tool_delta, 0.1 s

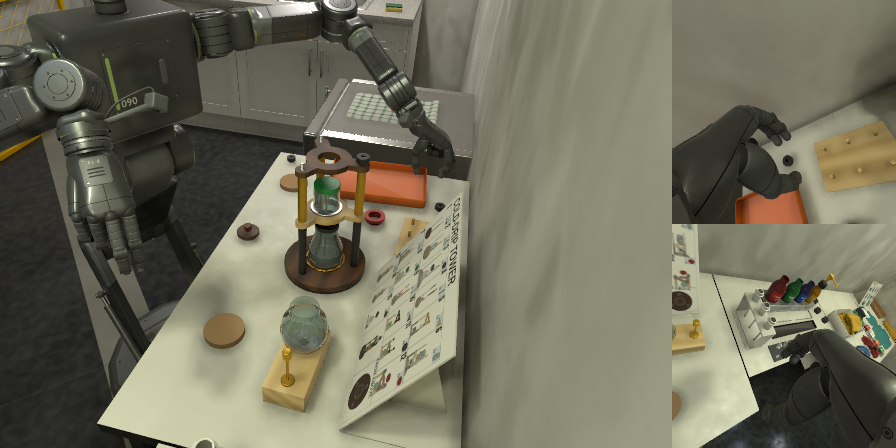R -278 461 534, 0 100 0, 45 0 -89, 69, tips 16 5 124, 21 90 125, 4 89 125, -10 40 66, -21 39 60. L 262 630 1053, 0 100 -2, -100 0 7, 44, tips 15 -18 124, 24 -76 125, 6 -76 125, -10 -40 66, -22 -39 59. Base. Camera 803, 3 61 79, 100 -4 0

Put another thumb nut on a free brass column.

R500500500500500500499t500500500m500499501r500500500l500500500 L483486525501500481501t500501500m500500500r500500500l500500500 B500500500
